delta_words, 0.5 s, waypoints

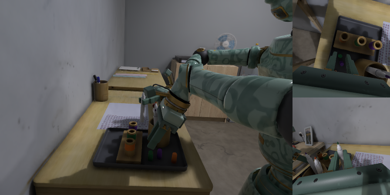R 4 235 652, -84 14 -53, -53 1 85, 14. L 34 287 458, -42 91 0, 0 0 100, 28. Base. Camera 358, 2 32 95, 100 -6 0

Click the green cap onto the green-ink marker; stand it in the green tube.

R right 0 close 14 L right 1 down 38 away 1 B500500500
